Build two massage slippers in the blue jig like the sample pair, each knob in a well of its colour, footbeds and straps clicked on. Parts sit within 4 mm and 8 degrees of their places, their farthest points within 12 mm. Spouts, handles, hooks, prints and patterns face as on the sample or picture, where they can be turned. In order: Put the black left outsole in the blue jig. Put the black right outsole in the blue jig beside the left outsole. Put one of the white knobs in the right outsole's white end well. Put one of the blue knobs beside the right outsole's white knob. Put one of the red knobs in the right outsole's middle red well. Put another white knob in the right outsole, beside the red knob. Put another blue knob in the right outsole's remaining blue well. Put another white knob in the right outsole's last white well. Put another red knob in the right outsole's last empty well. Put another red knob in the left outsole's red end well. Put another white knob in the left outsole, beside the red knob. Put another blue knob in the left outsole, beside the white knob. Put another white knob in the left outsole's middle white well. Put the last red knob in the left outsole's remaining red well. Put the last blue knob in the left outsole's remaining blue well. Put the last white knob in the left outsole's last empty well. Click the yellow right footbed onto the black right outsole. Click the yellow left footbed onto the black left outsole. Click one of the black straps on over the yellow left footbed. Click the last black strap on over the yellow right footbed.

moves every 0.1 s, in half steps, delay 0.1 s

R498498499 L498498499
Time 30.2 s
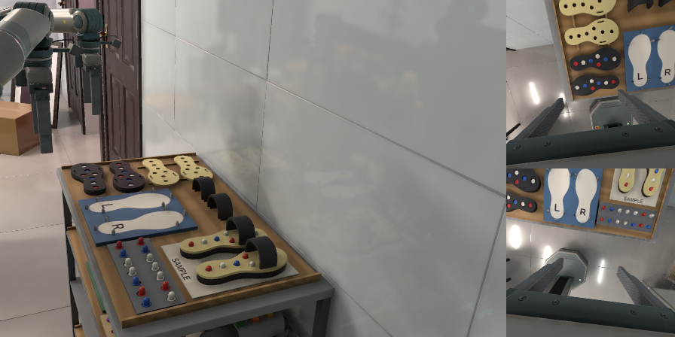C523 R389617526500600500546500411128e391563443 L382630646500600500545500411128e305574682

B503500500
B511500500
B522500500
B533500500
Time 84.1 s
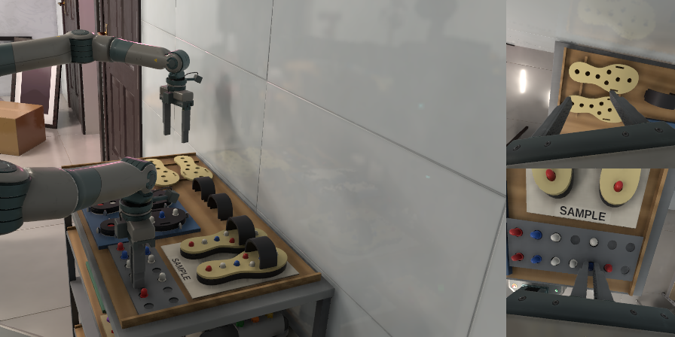C523 R448688497500600500545500411011e408601424 L444662678500600500572500430090e360590693

R495464511
R492450537
R483450574e550478545
R476462606e575472571
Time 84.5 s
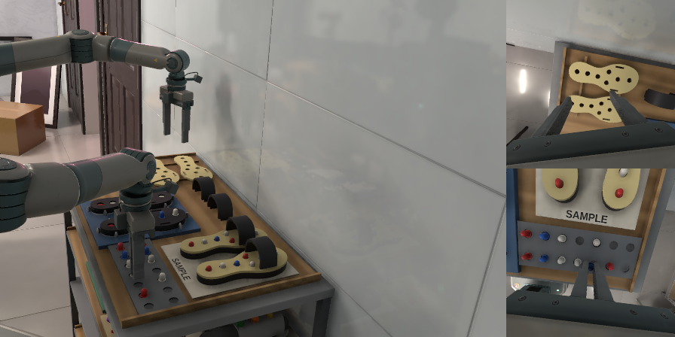C523 R447683501500600500545500411011e409600425 L444662678500600500572500430090e360590693

R473476625e589470590
R471486631e590474600
R469492632e587478610
R467494632e582482615
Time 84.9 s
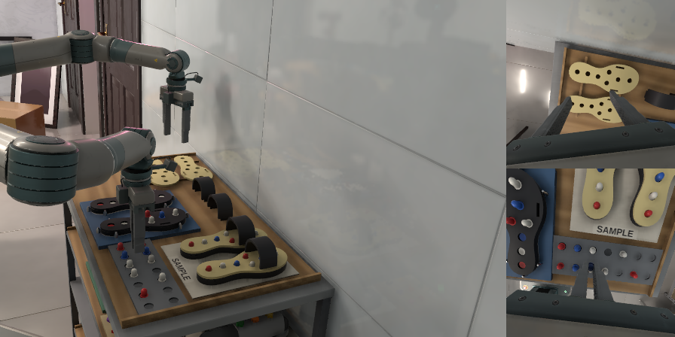C523 R442679525500600499545499411011e427594443 L444662678500600500572500430090e360591693

R469494632e577484624
R471494633e571486630
R471496633e563490636
R472504621e551500627
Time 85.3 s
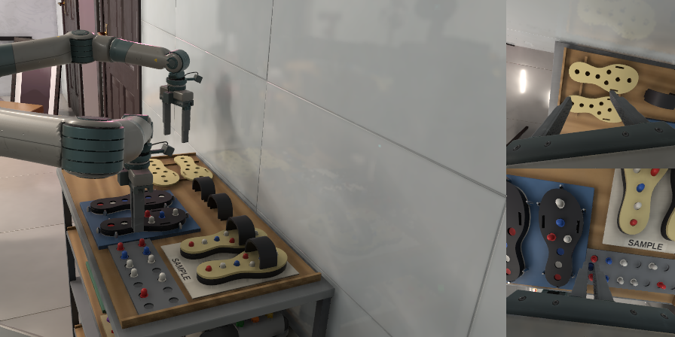C523 R438678548500600499545499411011e439591466 L444662678500600500572500430090e360591693

R476516599e538506607
R483522566
R488524534
R495518511
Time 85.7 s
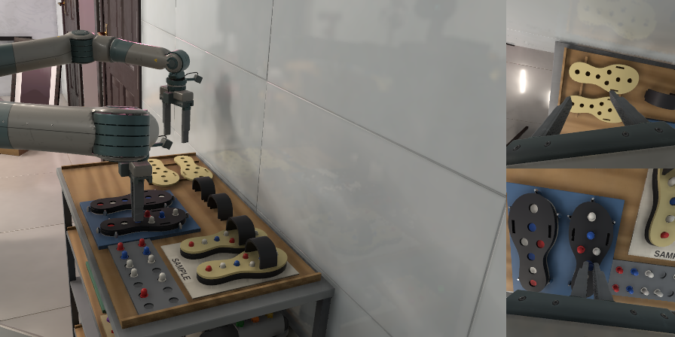C523 R434681562500600499545499411011e444592479 L444662678500600500572500430090e360590693

hold
hold
hold
hold
hold
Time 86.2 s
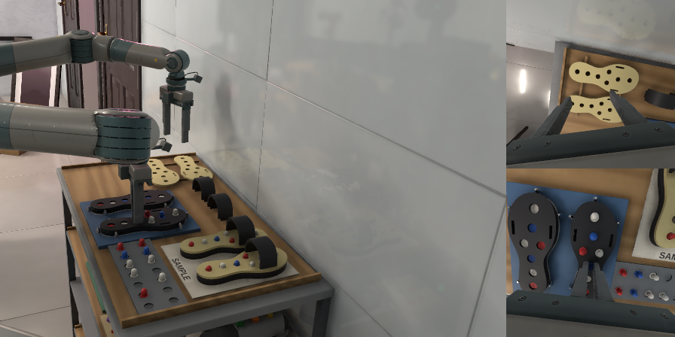C523 R434683562500600500545500411011e445593481 L444662678500600500572500430090e360590693

hold
R499500498
hold
hold
hold
R498500499500500500516
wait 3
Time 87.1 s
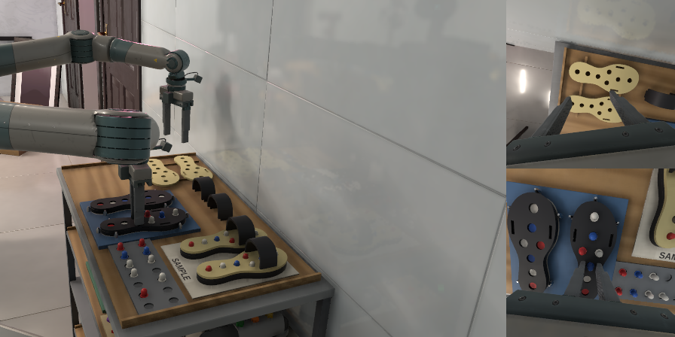C523 R434683562500600500545500411027e445593481 L444662678500600500572500430090e360590693

R498488499
R497468497
R500458477
R503460445
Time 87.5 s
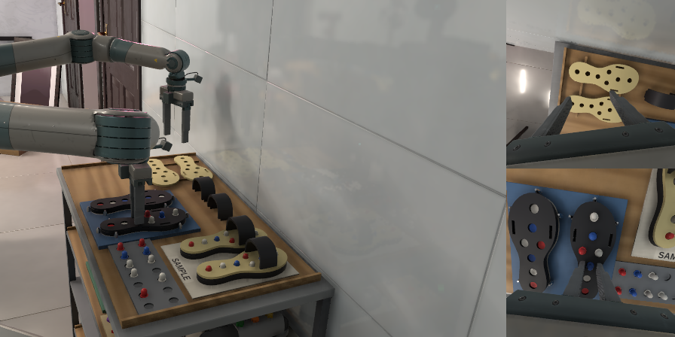C523 R434680562500600500545500411027e444591479 L444662678500600500572500430090e360590693

R508474413
R509486388
R510494378e445506378
R511496374e436506380
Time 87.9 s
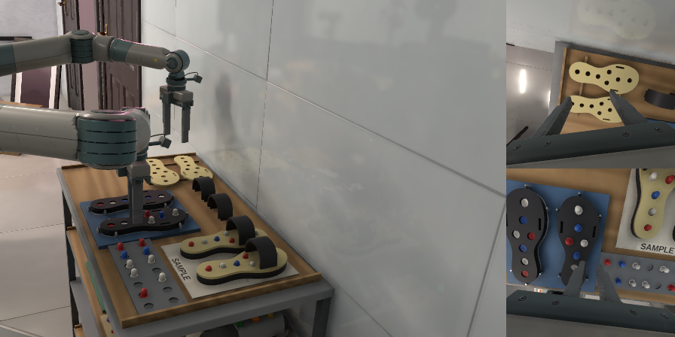C523 R436676549500600500545500411027e439591466 L444662678500600500572500430090e360590693

R510502376
R510510376
R508526392
R505548416
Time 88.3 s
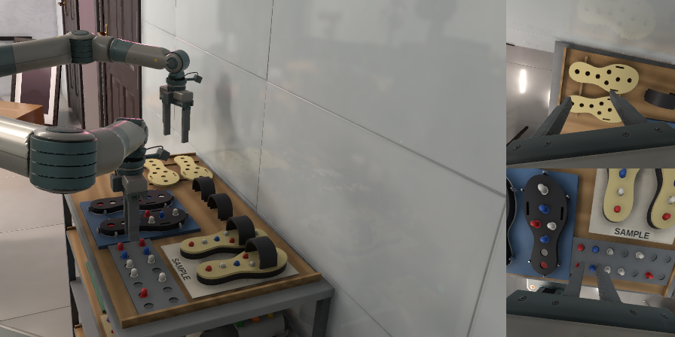C523 R438677525500600501545500411027e423595439 L444662678500600500572500430090e360591693

R503558451
R500554477
R500536494
hold
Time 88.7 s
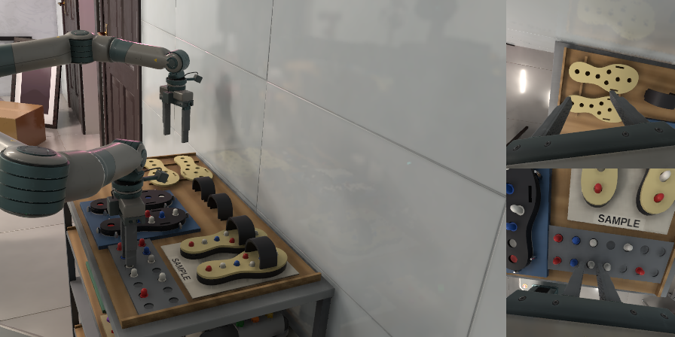C523 R439686516500600500545500411027e420599435 L444662678500600500572500430090e360591693

hold
R498498501
hold
hold
hold
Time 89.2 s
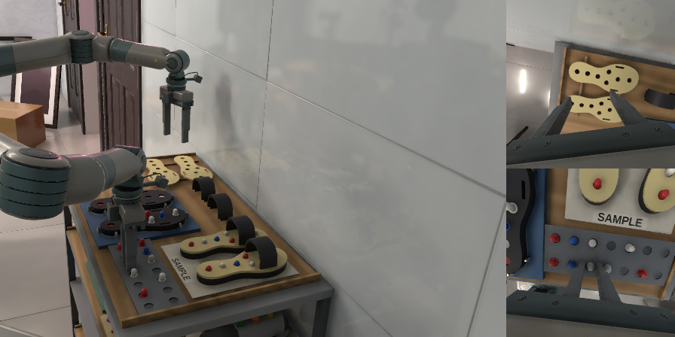C523 R439688516500600500545500411027e420599435 L444662678500600500572500430090e360591693

hold
hold
hold
R497498503500500500472
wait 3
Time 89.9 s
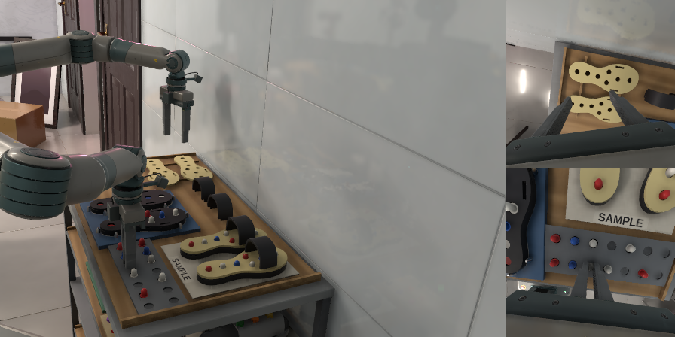C523 R439688516500600500545500411012e420599435 L444662678500600500572500430090e360591693

R498486501
R497466503
R492452523e514474516
R483448553e537472546
R472456584e559470577
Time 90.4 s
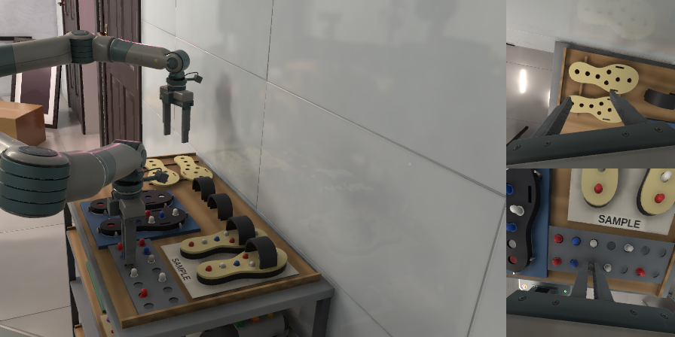C523 R439683518500600500545500411012e422596438 L444662678500600500572500430090e360591693

R466472605e571476595
R464484612
R461492616
R461496616
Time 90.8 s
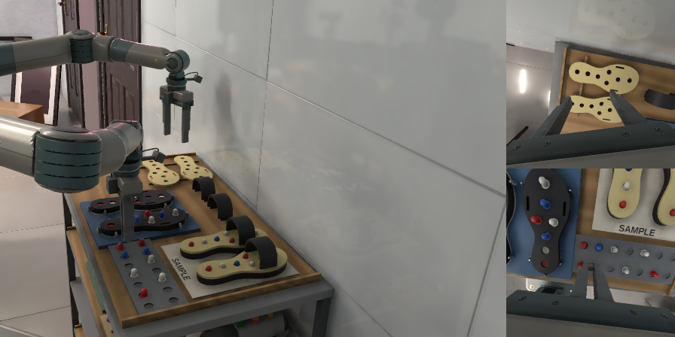C523 R434678533500600499545499411012e431593450 L444662678500600500572500430090e360590693

R461500616e557490628
R465508600
R474518576
R485522546
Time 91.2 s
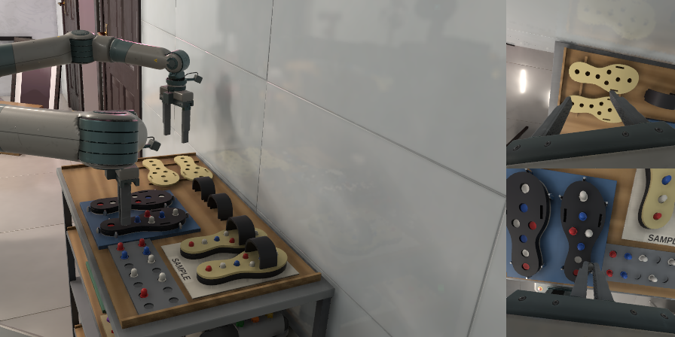C523 R427679555500600499545499411012e443591476 L444662678500600500572500430090e360591693

R492522521
R496516505
R498508501
hold
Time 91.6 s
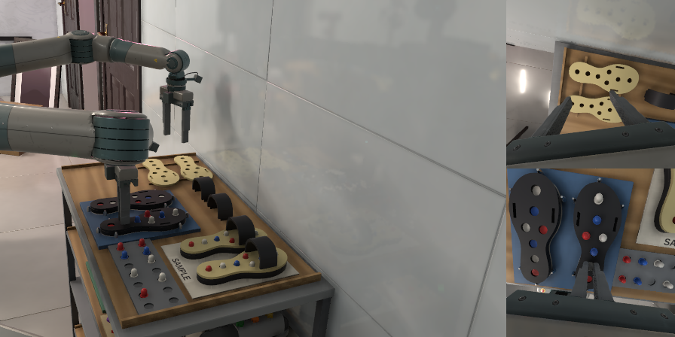C523 R426683559500600500545500411012e444594479 L444662678500600500572500430090e360591693

hold
hold
hold
R498500499500500500516
hold
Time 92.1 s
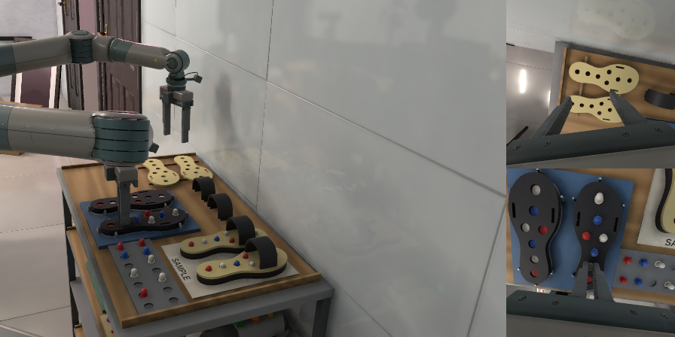C523 R426683559500600500545500411012e444594479 L444662678500600500572500430090e360591693

hold
R498498499
R499486498
R499468498
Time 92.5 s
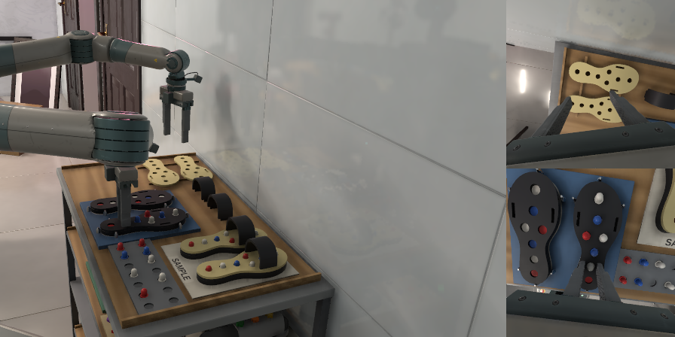C523 R426683559500600500545500411028e444594479 L444662678500600500572500430090e360591693

R500456477
R505458445
R509474411e463492402
R511494387e450502382
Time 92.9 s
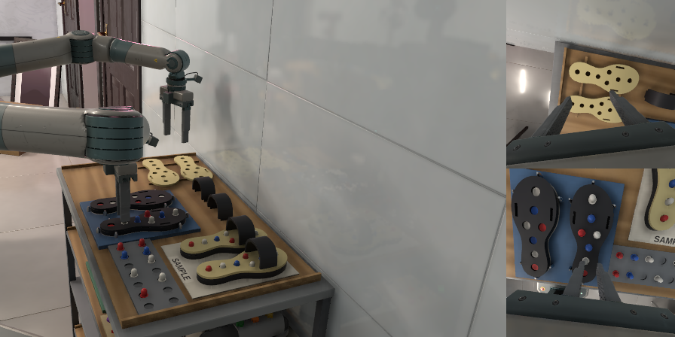C523 R427677554500600500545500411028e442591474 L444662679500600500572500430090e360591693

R510520393
R506548419
R503562451
R502556478
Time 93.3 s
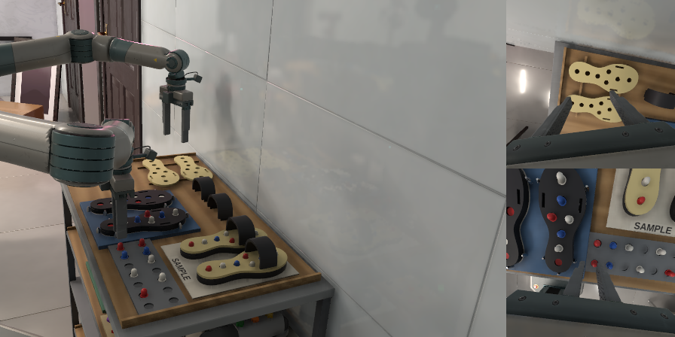C523 R429683536500600501545501411028e433595453 L444662678500600500572500430090e360591693

R500538494
R498518499
hold
hold
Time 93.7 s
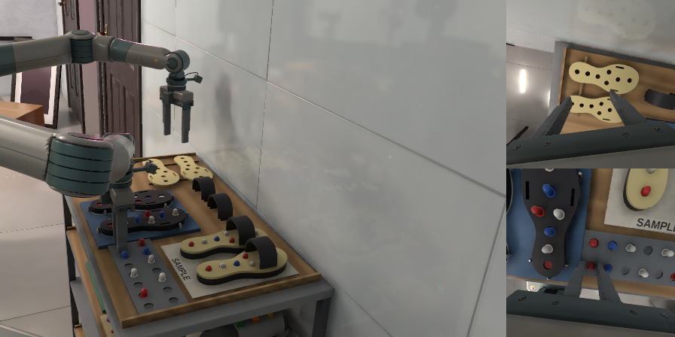C523 R429688535500600500545500411028e433598453 L444662678500600500572500430090e360591693

hold
R498500499500500500472
hold
hold
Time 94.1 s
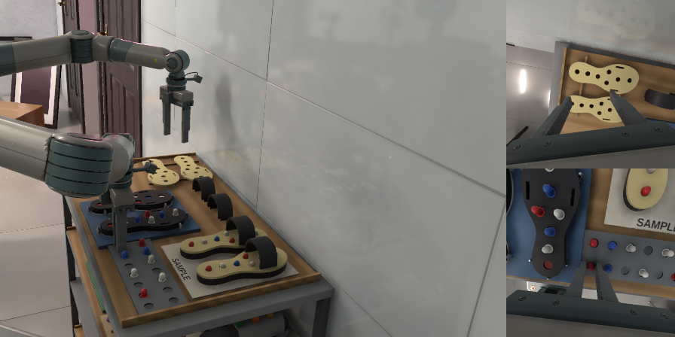C523 R429688535500600501545501411012e433598452 L444662678500600500572500430090e360591693

hold
R498496501498500499500
R495480505
R490462512
R477450537
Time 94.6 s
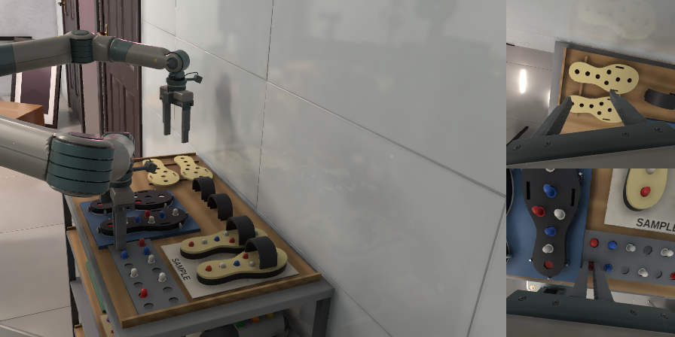C523 R429686535500600500545500411012e433597453 L444662678500600500572500430090e360591693

R464452562e535470568
R453464586e548472601
R449478593e549480614
R455498577e539496598
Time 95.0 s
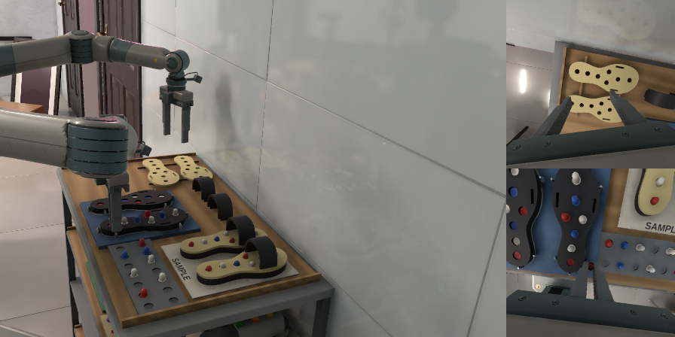C523 R422679548501600499545499411012e440592468 L444662678500600500572500430090e360591693

R469516551e525510565
R483522524e512516537
R493520509e505518512
R498512501e502508507
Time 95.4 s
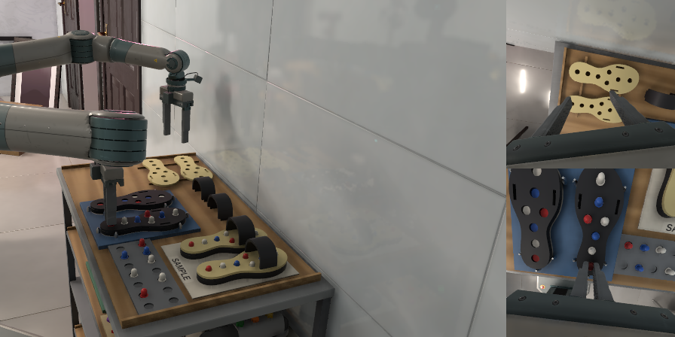C523 R418681555500600499545499411012e443593476 L444662678500600500572500430090e360591693

hold
hold
hold
hold
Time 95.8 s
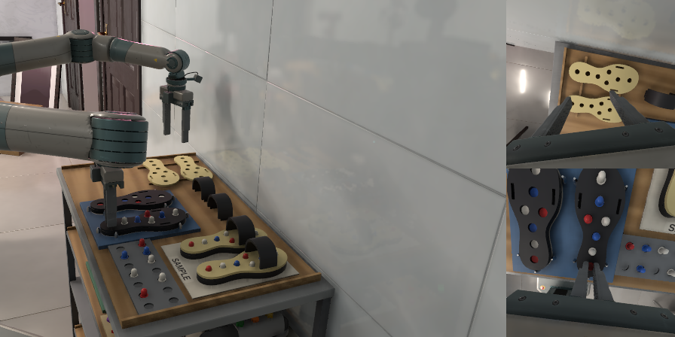C523 R418683555500600500545500411012e444594477 L444662678500600500572500430090e360590693

R498500499500500500516
hold
hold
hold
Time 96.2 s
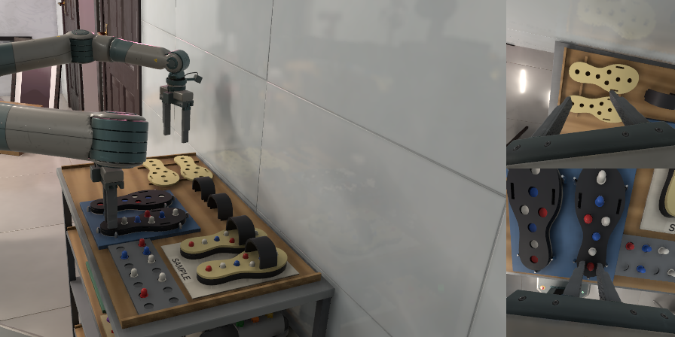C523 R418683555500600500545500411028e444594477 L444662678500600500572500430090e360590693

R498494499
R499478498
R503460490
R517460461
R534470431
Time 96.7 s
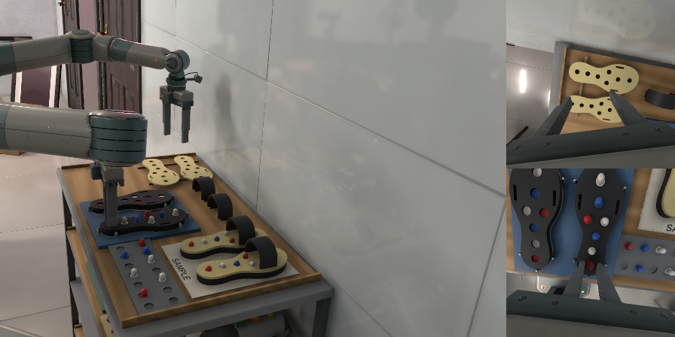C523 R419679554500600500545500411028e442591473 L444662678500600500572500430090e360590693

R551486402
R556496389
R560500384500500500500e429510376
R560500384
